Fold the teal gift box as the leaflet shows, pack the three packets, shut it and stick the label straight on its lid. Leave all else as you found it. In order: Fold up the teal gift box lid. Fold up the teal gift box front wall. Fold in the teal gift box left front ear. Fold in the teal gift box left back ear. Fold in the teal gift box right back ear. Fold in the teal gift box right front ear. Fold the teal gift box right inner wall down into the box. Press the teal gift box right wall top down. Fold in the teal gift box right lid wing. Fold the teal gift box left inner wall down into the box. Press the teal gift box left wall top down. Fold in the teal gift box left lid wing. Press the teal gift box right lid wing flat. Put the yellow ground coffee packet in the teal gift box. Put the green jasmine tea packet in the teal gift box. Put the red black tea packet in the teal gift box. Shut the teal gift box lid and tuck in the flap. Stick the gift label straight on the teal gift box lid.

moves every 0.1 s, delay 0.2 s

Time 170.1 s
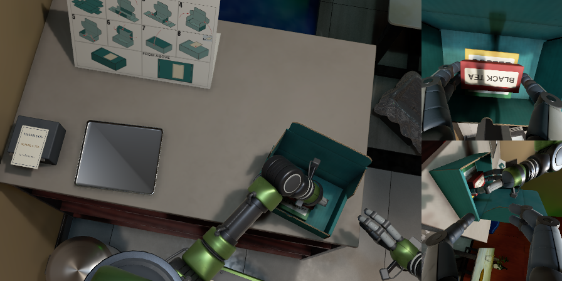C573 R600807292433525570478403513060t500461645i512538646m488538647e569780197 L564829315509598517589500454100t500558646i512441647m488441647e484781252

Lt500502500i500498500m500498500
Lt500503500i500497500m500497500
Lt500503500i500496500m500496500
Lt500503500i500498500m500498500
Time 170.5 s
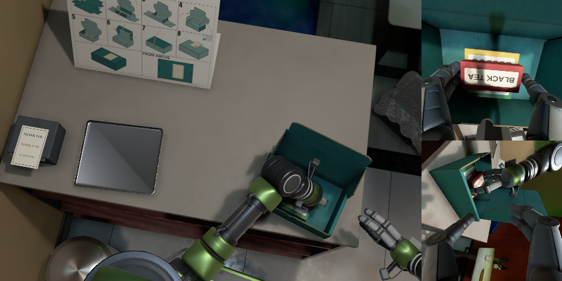C573 R600807292433525570478403513060t500461645i512538646m488538647e569780197 L564829315509598517589500454104t500561646i512440647m488440647e484781252

Lt500503500i500498500m500498500
hold
Lt500502500
hold
Lm500499500
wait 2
L500494500
L499487499
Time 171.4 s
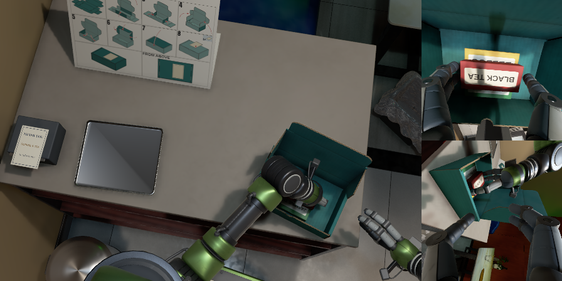C573 R600807292433525570478403513060t500461645i512538646m488538647e569780197 L564829315509598517589500454113t500566646i512436647m488435647e484781252

L498472496
L495460494502502500500t500496500i500503500m500503500
L492457496509509499500t500488500i500511500m500511500
L490461502517517498500
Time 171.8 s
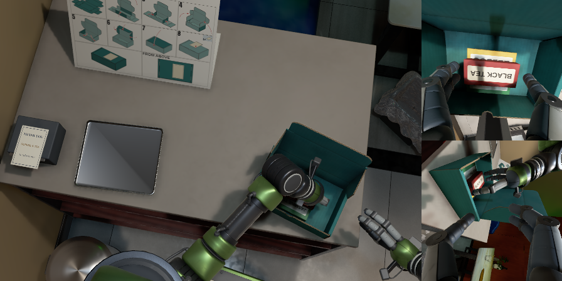C573 R600807292433525570478403513060t500461645i512538646m488538647e569780197 L564824315509598517589500453113t500566646i512436647m488435647e484781252

L491465505523523497500t500489500i500511500m500511500
L494466506526526497500t500489500i500511500m500511500
L498465505527526498500t500489500i500511500m500511500
L502463504527526499500t500489500i500511500m500511500
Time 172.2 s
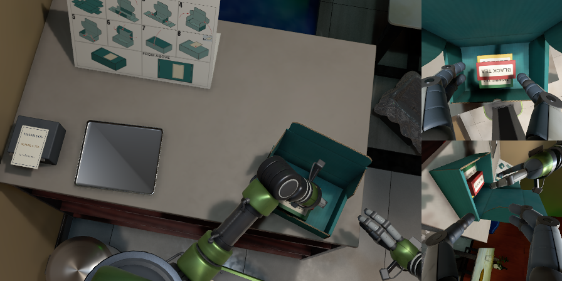C573 R600807292433525570478403513060t500461645i512538646m488538647e569780197 L561810316516593534578509438088t500553646i512448647m488447647e481781249

L505462503527526500500t500495500i500505500m500505500
L507461503528526500500t500496500i500503500
L509460503528526500500t500497500i500503500m500503500
L510459503528526501500t500496500i500505500m500505500
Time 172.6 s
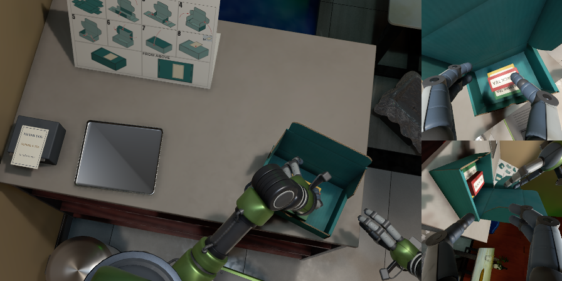C573 R600807292433525570478403513060t500461645i512538646m488538647e569780197 L563796318533576556553534422067t500542646i512458647m488458647e478781245

L511459503528525502500
L512458504528525503500i500501500m500501500
L514458505528525503500t500494499i500504499m500504499
R498499501499499500500 L516457506528525504500t500499500i500501500m500501500
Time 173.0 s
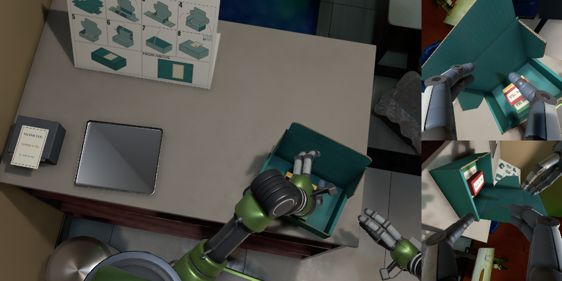C573 R600807292433525570478403513060t500461645i512538646m488538647e569780197 L566783320548559565532557424060t500539646i512462647m488462647e478781245

R490500507496495501500 L518458508528525505500
R482501513493490502500 L519458510528525506500i500499500
R477502516494491502500 L521460513527526507500
R475502515 L523463516526526508500t500501500
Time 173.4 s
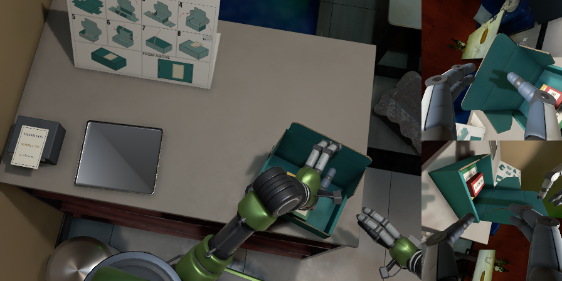C573 R598807293431526568478404515060t500461645i512538646m488538647e570780198 L572769322565540564508581441057t500537646i512463647m488463647e481781249

R475502513 L524470518524525510500
R476502511 L523477519522523510500
R481502508 L520485517518519509500
R485503506 L515493514513514508500
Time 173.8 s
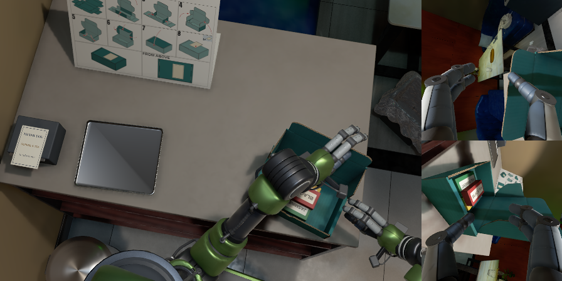C573 R589808299426528562479404518060t500461645i512538646m488538647e574781199 L582756329581530551483594472058t500538646i512463647m488463647e493779260

R491502503500500500500 L509497508507509505500
hold
hold
hold
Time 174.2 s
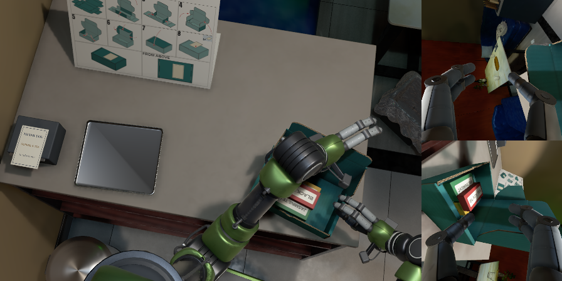C573 R585809301426528562479404518060t500461645i512538646m488538647e574781198 L586754332585530543473595485058t500538646i512463647m488463647e497777264

hold
hold
R500504500 L500504499
R500507500 L500508499
R500508499 L500510499
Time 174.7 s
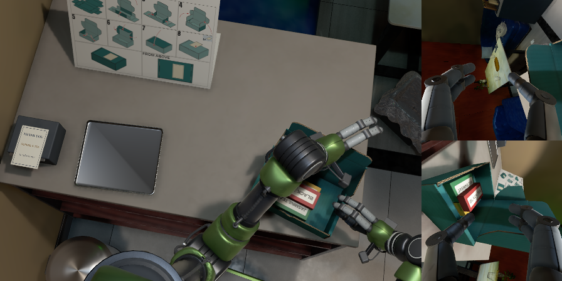C573 R585810301426528562479404518060t500461645i512538646m488538647e574781198 L586754332585530543473595486058t500538646i512463647m488463647e497777265

R500506499 L499510498
R499504499 L496508495
L494505490
L491505484
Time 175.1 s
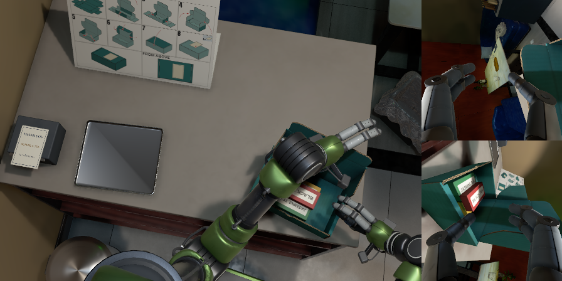C573 R586812301426528562479404518057t500463645i512538646m488538647e574781198 L586757332585530543473595486057t500537646i512463647m488463647e496778263

Rt500496501 L489506479t500504500
Rt500495501 L487508475500500500500t500506500
Rt500494501 L486512473
Rt500493501 L486516474t500509501
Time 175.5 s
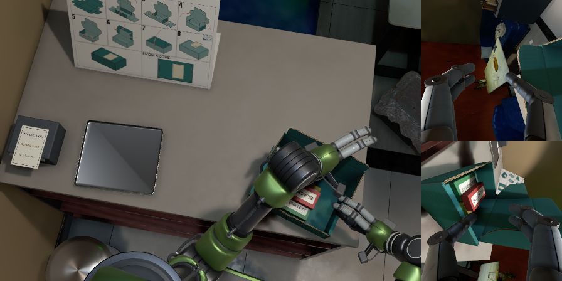C573 R585812301426528562478404518056t500464645i512538646m488538647e574781198 L583759326585530543473595486052t500532645i512463647m488463647e492779258

L488520477t500511501
Rt500492500 L490523481t500513501
Rt500492500 L491526486t500515501
Rt500492500 L488527496t500515501
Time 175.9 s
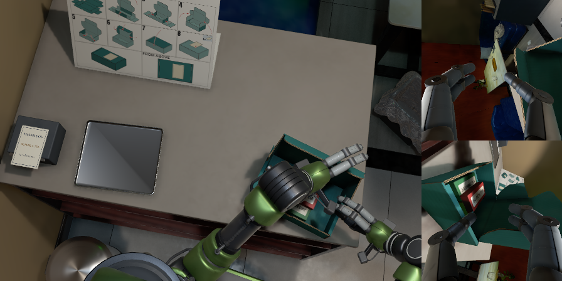C573 R585812301427528562478404517057t500463646i512538646m488537647e574781198 L579763319585530543473595486051t500531645i512463647m488463647e486781253

Rt500491500 L485527505t500513500
L486524507500500501500
L491520504500500502500
Rt500490500 L496515501499500502500t500503500
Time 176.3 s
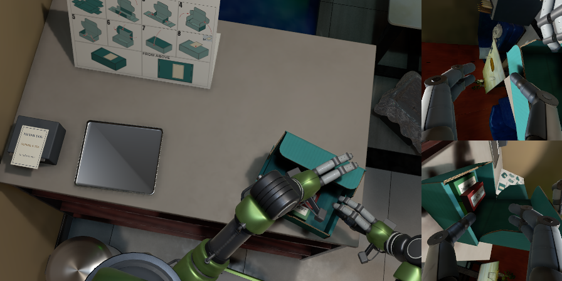C573 R586812301426528562478404517057t500463645i512538646m488538647e574781198 L575771317585531543473595486063t500543646i512463647m488463647e479781246

L498512500t500502500
Rt500490500 L499509500t500501500
Rt500490500 L499505500500500501500t500501500
Lt500501501
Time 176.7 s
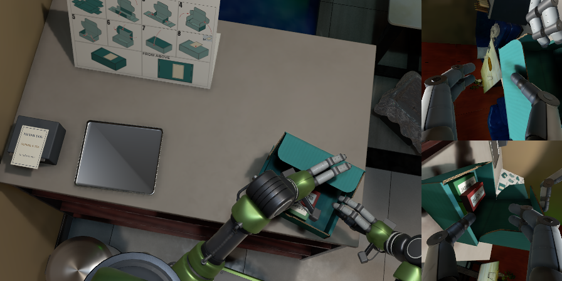C573 R585811301426528562478404518058t500462645i512538646m488538647e574781198 L574776318584533543471595485062t500542645i512463647m488463647e477781244

Rt500489500 Lt500501501
hold
Lt500501500
Rt500489500 Lt500501500
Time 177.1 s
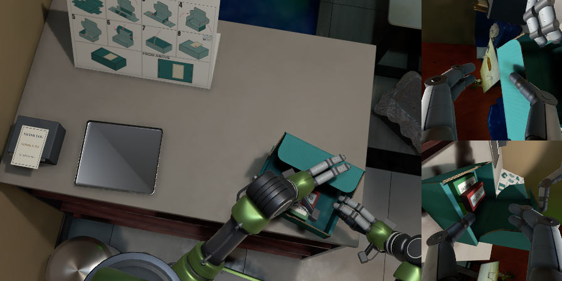C573 R585811301426528562478404518058t500462645i512538646m488538647e574781198 L574777318584533543471594485060t500540646i512463647m488463647e477781244

R500502499 L500500500
R500498498 L500497500
R504495495t500488500 L500492501501500499500t500502500
R516493489 L502487503501500498500
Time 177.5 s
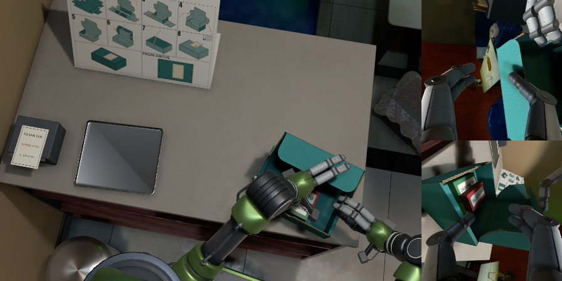C573 R585811301426528562478404518059t500462645i512538646m488538647e574781198 L574777318584533543470594485058t500538646i512463647m488463647e477781244

R526493485t500503500i500495500m500495500 L503482505501500498500
R529494488500500501500t500511500 L504476507501500498500
R526495499499499502500t500512500i500490500m500490500 L502473507
R525494516497498505500t500512500i500495500m500495500 L497472506t500501500
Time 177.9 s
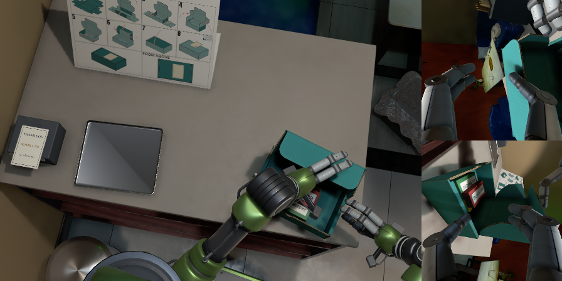C573 R591809298426528562479404518063t500456646i512536646m488536647e574781199 L574772319585531543472595486059t500539646i512463647m488463647e478781246

R527492533495496509500t500505500i500495500m500495500 L489475507
R528491546493495512500t500505500i500496500m500496500 L478479512t500500499
R524490550492494512500t500501500i500499500m500498500 L466485518499499499500t500499500
R515490547491493510500t500508498i500494499m500494499 L455490523494497495500
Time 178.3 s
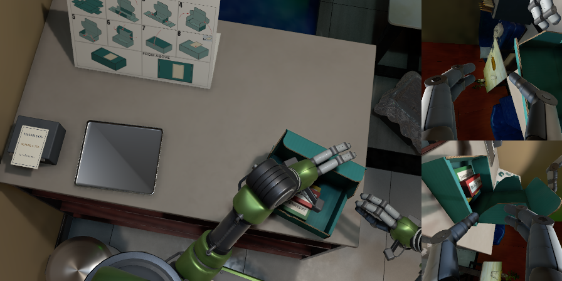C573 R600807304423525559485403521044t500469646i512529646m488530647e581781208 L573763322585531543473595486060t500540646i512463647m488463647e482781250

R504490541492494507500t500501500i500499500m500499500 L446495526489494490500t500499500
R492490537494494503500t500509498i500494499m500493499 L441498528485492487500
R481491534495495500500t500500501i500501500m500501500 L441501528484491486500
R472491529495495498500m500501500 L447506526485491487500
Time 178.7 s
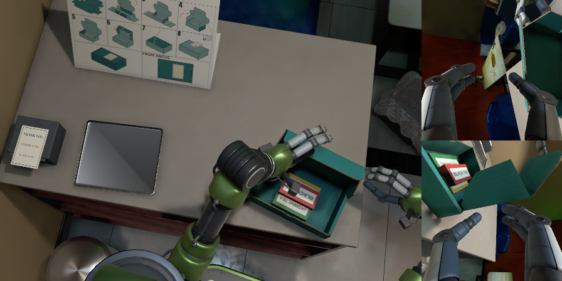C573 R604804321416521550494405530035t500473645i512525646m488525646e598777230 L556760331585528545482595475059t500539645i512463647m488463647e480781250

R469493523494496498500t500497501i500502501 L455512523486492488500
R472494515494497499500 L465518518488492489500
R479496508495498500500 L474525513488493490500
R488497502497499500500 L483534508488493490500
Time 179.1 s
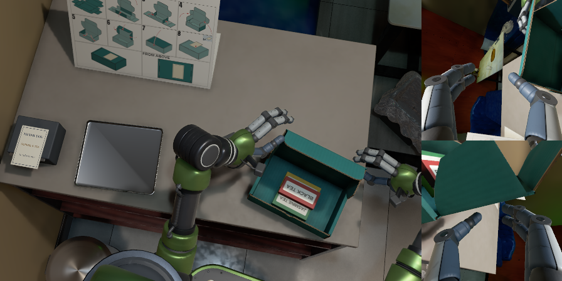C573 R596802329414525544491407535035t500473646i512526646m488526646e599776236 L541763339585524548497591460058t500538645i512463647m488463647e478781249

R495498500 L490543504489494491500
R498499499 L497553501492495493500
L501556499
L503549497
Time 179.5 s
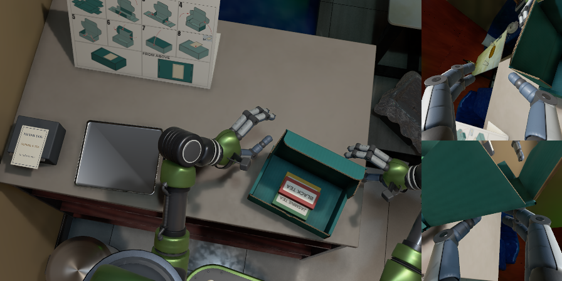C573 R592801330413526542491408538036t500473646i512526647m488526646e598775238 L535777342583520551512584447058t500538645i512463647m488463647e477781242

L502535497
L501519498
L500508499
hold
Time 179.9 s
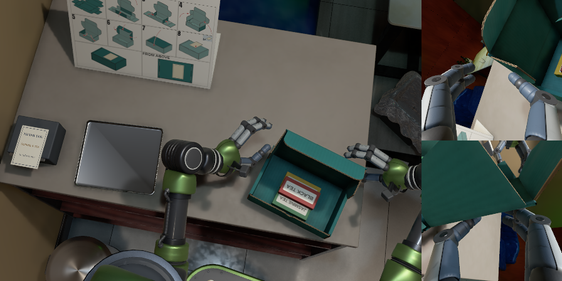C573 R592801330413526542491408538036t500473646i512526647m488526646e598775238 L536790342583520552514583446058t500538645i512463647m488463647e476781238

hold
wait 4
L500498498
hold
hold
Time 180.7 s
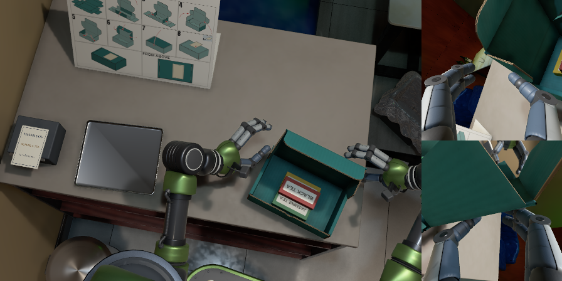C573 R592801330413526542491408538036t500473646i512526647m488526646e598775238 L536791342583520552514583446058t500538645i512463647m488463647e476781238

hold
R499499497 L503500497
R498498495500501500500 L507500494
R496498493 L508501489
R495497491501501499500 L506503485
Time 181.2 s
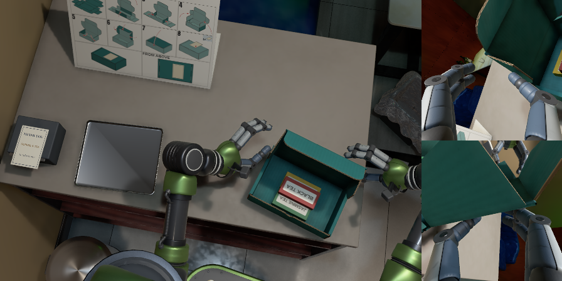C573 R592801330413526542491408538036t500473646i512526647m488526646e597775237 L537791341583520552514583446058t500538645i512463647m488463647e476781237

R494498489503502497500 L501507483
R493498487504503495500 L496510483
R491498486505504493500 L493514482
R490499485506504492500 L491515483
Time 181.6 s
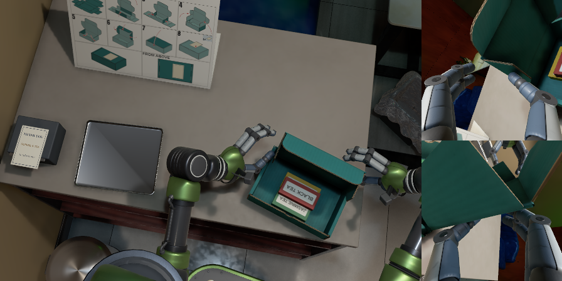C573 R590800328414527544490408537036t500473646i512526647m488526646e595777233 L538793337583520552514583446058t500538645i512463647m488463647e475781232

R491500485506504492500 L490516486
R492501486506503492500 L489514490
R493501489505503494500 L486507493
R494501491503502495500 L483497495
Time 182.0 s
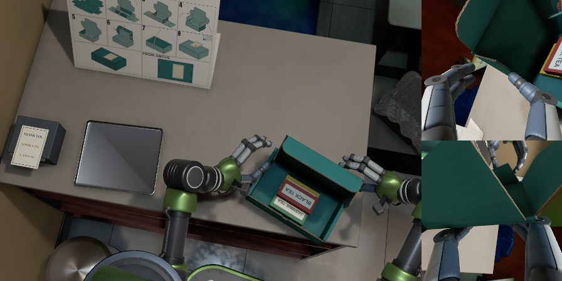C573 R588800323419531549484407532036t500473646i512526647m488526646e591779226 L536797332583520552514583446058t500538645i512463647m488463647e475780227

R496501494502502497500 L483477492
R497501496501501498500 L485460489501501501500
R498500497 L490451486505503504500
R499500497501500499500 L495453485508505507500
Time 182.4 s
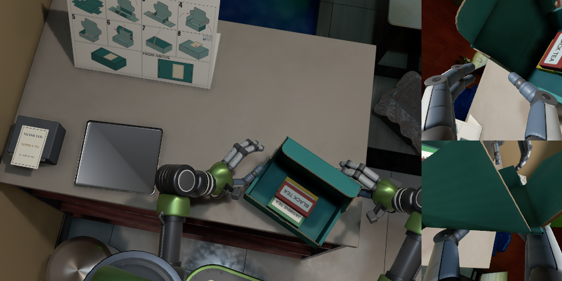C573 R586801320422534553478407529036t500473646i512526647m488526646e587780220 L531797330583520552514583446058t500538645i512463647m488463647e476779224

L502461483510506508500
R499500498 L510469481510506508500
L518477478511506509500
L527483474512506509500
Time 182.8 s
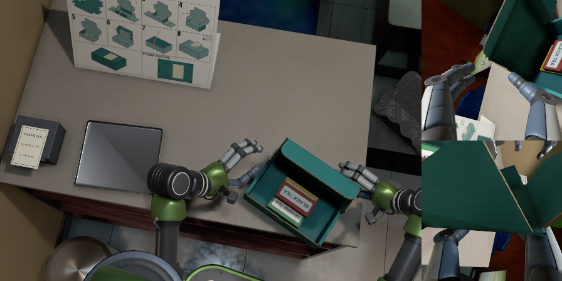C573 R586801320423535553477407528036t500473646i512526647m488526646e587781219 L529780324584522549504588453058t500538645i512463647m488463647e475779223

R499500498501501499500 L536490470514507511500
L544494466516509512500
R498500497 L548497464517510514500
L549499464517509513500
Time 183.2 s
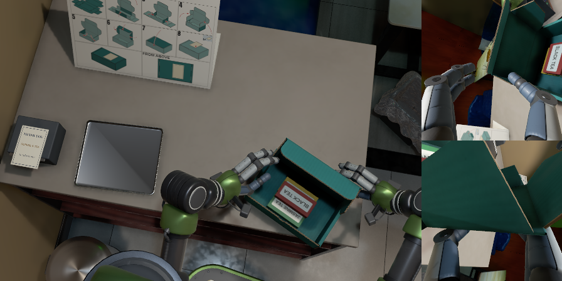C573 R586801320423535554477407528036t500473646i512526647m488526646e587781219 L537775317585525547492593464058t500538645i512463647m488463647e471778220

R499500498500500499500i500500499 L546503466512507510500
R499500499 L541509469507504505500
L533516474503502502500
R499499498 L524522479
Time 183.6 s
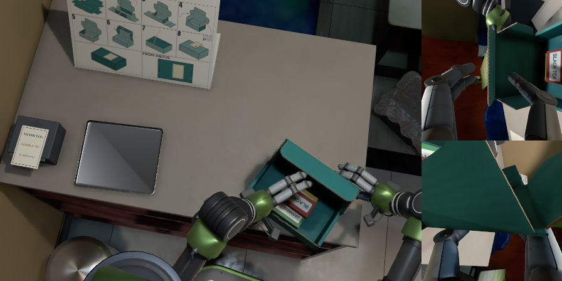C573 R585802319424535554476407527036t500473646i512526646m488526646e586781218 L555776304585530543474595484058t500538645i512463647m488463647e458778226

R499499498501500499500i500499500 L513524484500501501500
L504523489499501502500
R498500498501501499500 L500522493499501503500
R498500497501501499500i500499501 L499523496498500504500
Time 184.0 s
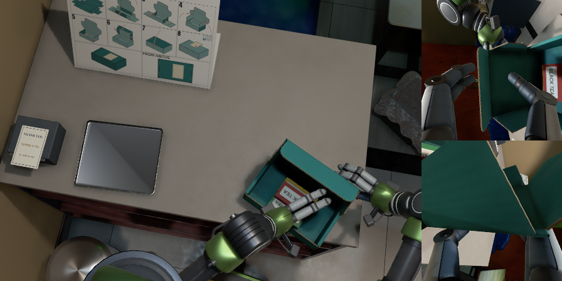C573 R585802319424536554475407527036t500473646i512526646m488526646e586781217 L563783298585531543472595486058t500538645i512463647m488463647e454777229

R498501496501501498500 L500524499498500504500
R497501496501501498500 L501524501498500504500
R497502495501501498500 L503522503498500504500
R497502495502501497500 L503520504498500503500
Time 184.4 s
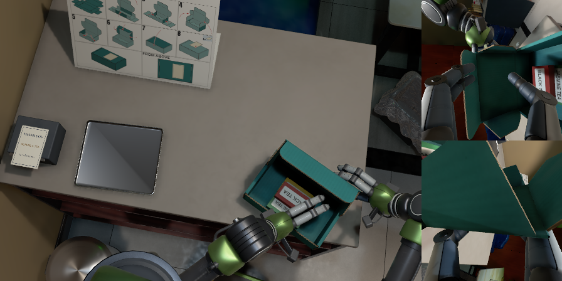C573 R585802318425536555474407526036t500473646i512526647m488526646e585781215 L563791297584535542468594484058t500538645i512463647m488463647e454777229

R496502494502501496500 L503518505498500503500
R495503493502502496500 L503517504499500503500
R494504492501503496500 L501517501499500503500
R495505493500504497500i500499499 L499518497
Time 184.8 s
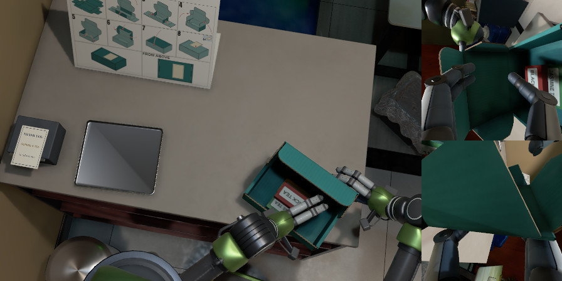C573 R584803317427538557472407525036t500473646i512526647m488526646e584781213 L564797298582539541465592482058t500538645i512463647m488463647e456778230

R495507493498505497500 L497520495
R495507493498505497500 L496522493
R495507493498504498500 L496521493
R496506494498503498500 L497517493
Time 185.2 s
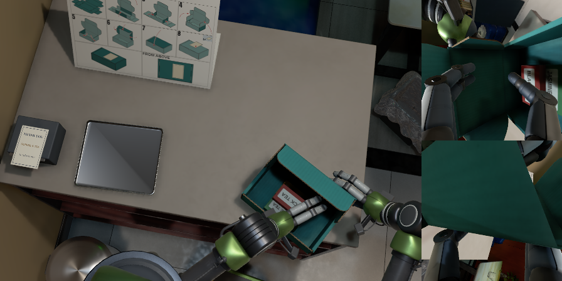C573 R583805315432541560469409527036t500473646i512526646m488526646e581781208 L564805298581541541463591481058t500538645i512463647m488463647e455778230

R496506495497501497500 L497510495
R496507495496500496500 L498505496
R497506496497500496500
R498503498
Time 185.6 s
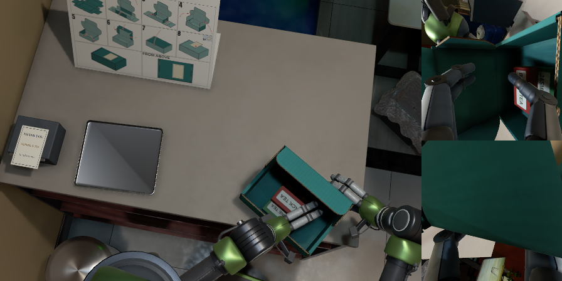C573 R581807313435544561468410530036t500473646i512526646m488526646e580781206 L564810297581541541463591481058t500538645i512463647m488463647e453777229

hold
hold
R501497503500499502500 L496498491
R504495507499498504500i500500501 L492498481
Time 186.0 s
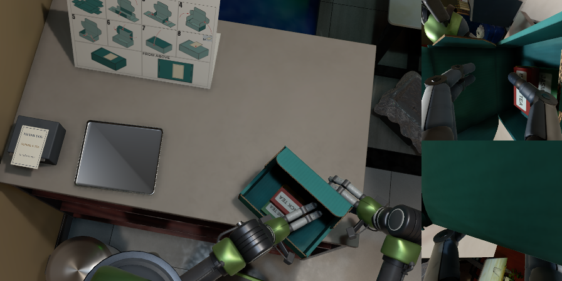C573 R581809313436548560465412533036t500473646i512526646m488526646e580781205 L563810296581541541463591481058t500538645i512463647m488463647e453777229

R508492512498496506500 L487497465
R511490516497495508500 L485499453
R513488519497494509500 L488505448
R515488521497494510500 L493513453
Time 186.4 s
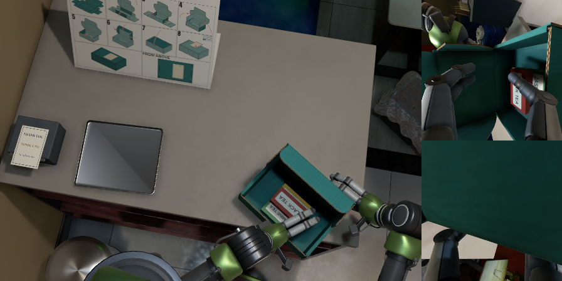C573 R582808315433546558468411533036t500473646i512526647m488526646e582781209 L561810291581542541463591481058t500538645i512463647m488463647e448775228

R515490522497494510500i500500499 L501519466
R516491523497494510500 L508522481
R516493523497494510500 L513518495
R516494522497494510500 L516511505
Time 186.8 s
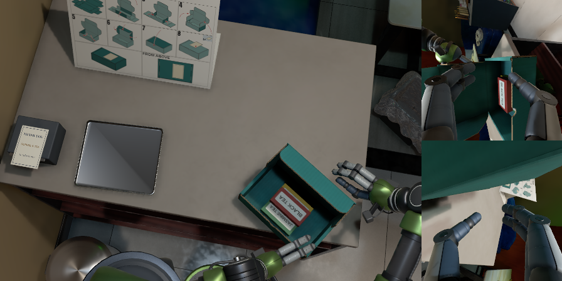C573 R586804322424540552475409534036t500473646i512526647m488526646e588780222 L559813275581541541463591481058t500538645i512463647m488463647e436772235

R515495522497494510500 L517504511
R514496522497495510500 L517501514
R512497518497496508500 L519500516
R509498513498497506500 L520499517
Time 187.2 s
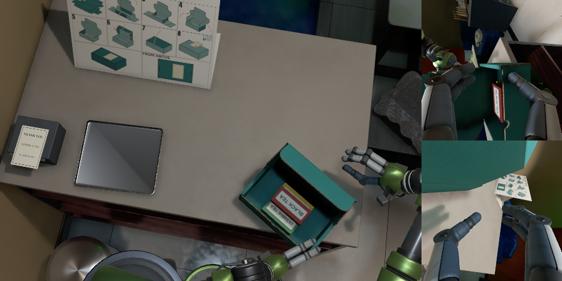C573 R591802330416532545484408536036t500473646i512526646m488526646e595776235 L564818276581541541463591481058t500538645i512463647m488463647e441774237

R505499507499498503500 L521499517
L521499517t500499501
L520499516
R499499499 L518499515
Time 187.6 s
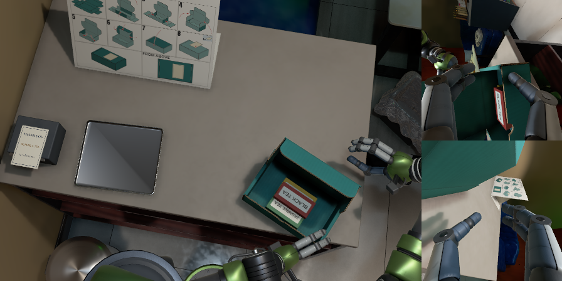C573 R595801335412526540490408538036t500473646i512526646m488526646e601772244 L571818282581542541463591481059t500539645i512463647m488463647e451777236

L516499512
L512499509
L502495501
L491491493
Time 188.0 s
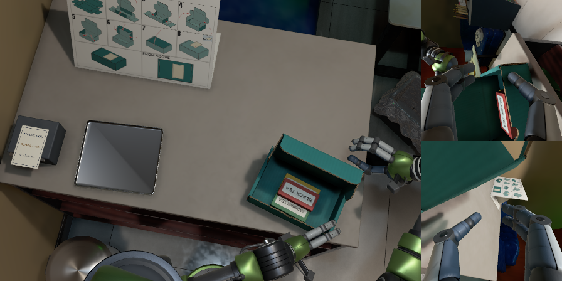C573 R595801335412526540490408538036t500473646i512526646m488526646e601772244 L577818287581541541463591481058t500538646i512463647m488463647e457779237

L479488489499500500500t500500499
L471486492498501498500
L461487501495503496500
L454489512492504493500t500504500i500496500m500497500
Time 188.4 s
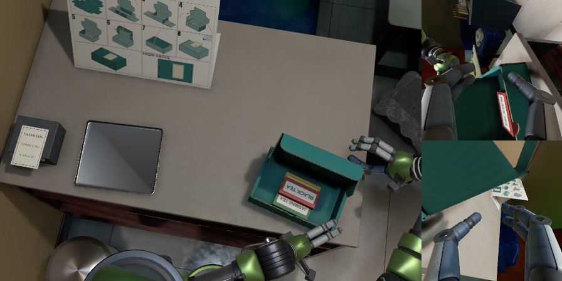C573 R595801335412526540490408538036t500473646i512526646m488526646e601772244 L576816286581542541463591481058t500538646i512463647m488463647e456779237

L450491521490505492500
L449493527489505490500t500504500m500497500
L449494529489505490500
L449494531489505490500
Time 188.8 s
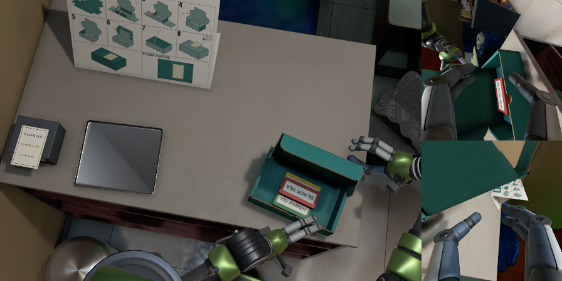C573 R595801335412526540490408538036t500473646i512526646m488526646e601772244 L559812290586540533468591474063t500541645i512460647m488461647e450774220

L448494532489505490500
L444494536488506489500
L441495538487507488500
L446495539488506489500
